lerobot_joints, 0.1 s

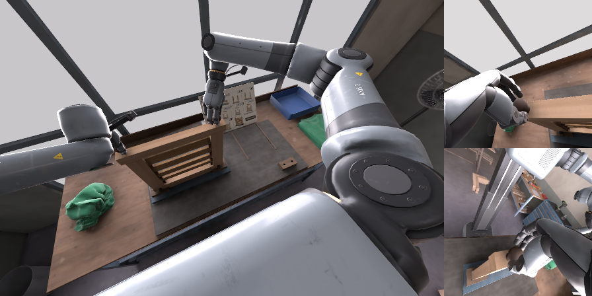R joints 74 61 -69 86 128 -94 -98, 534 -192 446, 0 1 -100, -75 66 0, 34, tips 17 22 124, 26 72 124, 6 72 125, -13 40 67. L joints 86 75 -96 132 49 -79 113, 537 178 446, 1 0 -100, -89 -46 0, 33, tips 17 -22 124, 26 -71 125, 6 -72 125, -13 -40 66. Torso joints 924. Base. Head -24 55. Camera 117 -29 868, 52 -23 -82, -41 -91 0
{"right_j1.pos": 74.3, "right_j2.pos": 61.3, "right_j3.pos": -68.6, "right_j4.pos": 86.2, "right_j5.pos": 128.0, "right_j6.pos": -93.6, "right_j7.pos": -98.1, "right_grip.pos": 35, "right_thumb_x.pos": 16.9, "right_thumb_y.pos": 21.7, "right_thumb_z.pos": 123.8, "right_index_x.pos": 25.8, "right_index_y.pos": 72.0, "right_index_z.pos": 124.5, "right_middle_x.pos": 5.6, "right_middle_y.pos": 71.8, "right_middle_z.pos": 125.1, "right_ring_x.pos": -13.1, "right_ring_y.pos": 40.2, "right_ring_z.pos": 67.1, "left_j1.pos": 85.6, "left_j2.pos": 74.8, "left_j3.pos": -96.1, "left_j4.pos": 132.4, "left_j5.pos": 49.1, "left_j6.pos": -79.0, "left_j7.pos": 112.9, "left_grip.pos": 34, "left_thumb_x.pos": 17.0, "left_thumb_y.pos": -22.0, "left_thumb_z.pos": 123.9, "left_index_x.pos": 25.7, "left_index_y.pos": -70.8, "left_index_z.pos": 125.3, "left_middle_x.pos": 5.6, "left_middle_y.pos": -71.7, "left_middle_z.pos": 124.9, "left_ring_x.pos": -13.1, "left_ring_y.pos": -40.3, "left_ring_z.pos": 66.5, "t1.pos": 923.6, "forward.pos": 0.0, "left.pos": 0.0, "turn_left.pos": 0.0, "pan.pos": -23.9, "tilt.pos": 55.0}

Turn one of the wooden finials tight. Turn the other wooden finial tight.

{"right_j1.pos": 74.3, "right_j2.pos": 61.5, "right_j3.pos": -68.5, "right_j4.pos": 86.2, "right_j5.pos": 128.0, "right_j6.pos": -93.4, "right_j7.pos": -97.7, "right_grip.pos": 27, "right_thumb_x.pos": 16.8, "right_thumb_y.pos": 25.4, "right_thumb_z.pos": 123.7, "right_index_x.pos": 25.8, "right_index_y.pos": 68.1, "right_index_z.pos": 124.5, "right_middle_x.pos": 5.6, "right_middle_y.pos": 66.9, "right_middle_z.pos": 124.5, "right_ring_x.pos": -13.3, "right_ring_y.pos": 40.2, "right_ring_z.pos": 66.6, "left_j1.pos": 85.6, "left_j2.pos": 74.8, "left_j3.pos": -96.1, "left_j4.pos": 132.5, "left_j5.pos": 49.0, "left_j6.pos": -78.9, "left_j7.pos": 112.8, "left_grip.pos": 25, "left_thumb_x.pos": 17.0, "left_thumb_y.pos": -25.7, "left_thumb_z.pos": 123.9, "left_index_x.pos": 25.2, "left_index_y.pos": -65.9, "left_index_z.pos": 124.8, "left_middle_x.pos": 5.6, "left_middle_y.pos": -68.4, "left_middle_z.pos": 124.8, "left_ring_x.pos": -13.1, "left_ring_y.pos": -40.2, "left_ring_z.pos": 66.6, "t1.pos": 923.6, "forward.pos": 0.0, "left.pos": 0.0, "turn_left.pos": 0.0, "pan.pos": -23.9, "tilt.pos": 55.0}
